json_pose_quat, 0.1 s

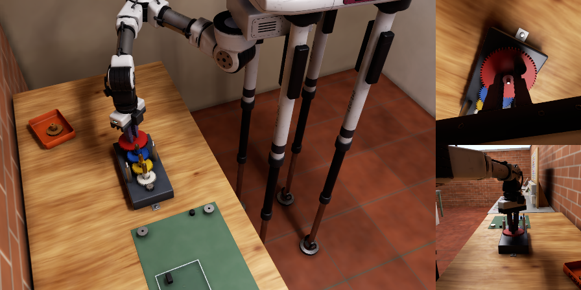R 597 87 947, 1 0 -100, -71 -71 -1, 17. Base. Camera 592 1016 1850, -20 -66 -73, -96 28 1
{"arm": {"position": [0.597, 0.087, 0.947], "rotation": [0.003, -0.924, 0.382, -0.005], "gripper": 0.017}, "base": [0.000, 0.000, 0.000]}

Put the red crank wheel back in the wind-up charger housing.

{"arm": {"gripper": 0.032}}
